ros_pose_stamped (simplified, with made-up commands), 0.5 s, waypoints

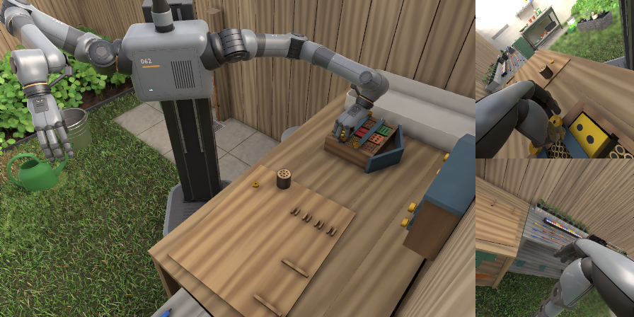R 451 -260 354, 0 1 -100, 94 34 0, 96, tips 17 -13 122, 29 106 123, 6 107 125, -18 107 121. L 205 623 101, -1 -1 -100, -53 85 -1, 23, tips 16 -26 124, 25 -65 125, 6 -65 125, -14 -42 56. Base. Camera 1196 232 946, -73 -1 -68, 3 100 -5
right_pose: {position: {x: 0.4511, y: -0.2600, z: 0.3536}, orientation: {x: -0.576, y: -0.817, z: -0.003, w: 0.001}}
right_gripper: {position: 0.0960}
right_thumb: {thumb_x: 0.0168, thumb_y: -0.0127, thumb_z: 0.1219}
right_index: {index_x: 0.0291, index_y: 0.1060, index_z: 0.1235}
right_middle: {middle_x: 0.0056, middle_y: 0.1070, middle_z: 0.1246}
right_ring: {ring_x: -0.0180, ring_y: 0.1068, ring_z: 0.1211}
left_pose: {position: {x: 0.2047, y: 0.6232, z: 0.1009}, orientation: {x: 0.277, y: -0.961, z: 0.004, w: 0.006}}
left_gripper: {position: 0.0227}
left_thumb: {thumb_x: 0.0163, thumb_y: -0.0260, thumb_z: 0.1237}
left_index: {index_x: 0.0251, index_y: -0.0649, index_z: 0.1246}
left_middle: {middle_x: 0.0056, middle_y: -0.0655, middle_z: 0.1248}
left_ring: {ring_x: -0.0135, ring_y: -0.0424, ring_z: 0.0564}
base: {forward: 0.0000, left: 0.0000, turn_left: 0.000}

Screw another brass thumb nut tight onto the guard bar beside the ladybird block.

right_pose: {position: {x: 0.4511, y: -0.2610, z: 0.3537}, orientation: {x: -0.576, y: -0.817, z: -0.004, w: 0.001}}
left_pose: {position: {x: 0.2105, y: 0.6226, z: 0.1003}, orientation: {x: 0.714, y: -0.700, z: 0.004, w: 0.006}}
left_gripper: {position: 0.0336}
left_thumb: {thumb_x: 0.0169, thumb_y: -0.0222, thumb_z: 0.1237}
left_index: {index_x: 0.0261, index_y: -0.0705, index_z: 0.1246}
left_middle: {middle_x: 0.0056, middle_y: -0.0719, middle_z: 0.1247}
left_ring: {ring_x: -0.0133, ring_y: -0.0404, ring_z: 0.0659}
base: {forward: 0.0001, left: 0.0000, turn_left: -0.001}
